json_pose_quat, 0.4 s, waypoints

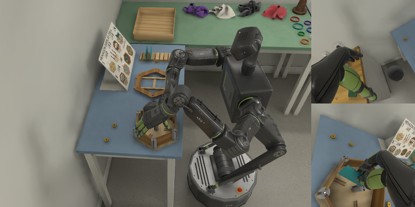R 528 67 1009, 5 1 -100, 76 -65 4, 2, tips 15 39 124, 24 55 126, 6 56 125, -10 43 56, -21 41 52. L 523 341 1286, -1 0 -100, -100 0 1, 96, tips 15 12 123, 21 -106 124, 4 -106 125, -13 -107 122, -28 -104 102. Base. Camera 549 1027 2207, -4 -67 -75, -100 9 -3
{"right": {"position": [0.528, 0.067, 1.009], "rotation": [0.008, 0.909, 0.416, 0.026], "gripper": 0.002, "thumb": [0.015, 0.039, 0.124], "index": [0.024, 0.055, 0.126], "middle": [0.006, 0.056, 0.125], "ring": [-0.010, 0.043, 0.056], "little": [-0.021, 0.041, 0.052]}, "left": {"position": [0.523, 0.341, 1.286], "rotation": [0.004, 0.707, -0.707, -0.005], "gripper": 0.096, "thumb": [0.015, 0.012, 0.123], "index": [0.021, -0.106, 0.124], "middle": [0.004, -0.106, 0.125], "ring": [-0.013, -0.107, 0.122], "little": [-0.028, -0.104, 0.102]}, "base": [0.000, 0.000, 0.000]}

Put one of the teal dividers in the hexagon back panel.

{"right": {"position": [0.528, 0.067, 1.002], "gripper": 0.000, "thumb": [0.016, 0.048, 0.122], "index": [0.023, 0.051, 0.125], "middle": [0.006, 0.052, 0.123], "ring": [-0.010, 0.043, 0.055], "little": [-0.021, 0.040, 0.052]}}
